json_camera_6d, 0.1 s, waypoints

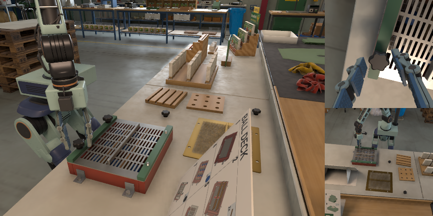R -258 100 688, 0 89 46, 98 -10 19, 50. Base. Camera 500, 0 -89 -46
{"arm": {"position": [-0.258, 0.100, 0.688], "rotation": [-0.211, -0.448, 0.869, 0.977, -0.101, 0.186], "gripper": 0.050}, "base": [0.000, 0.000, 0.000]}

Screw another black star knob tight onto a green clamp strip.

{"arm": {"position": [-0.257, 0.100, 0.688], "rotation": [-0.216, -0.448, 0.868, 0.976, -0.105, 0.189], "gripper": 0.050}, "base": [-0.001, 0.000, 0.000]}
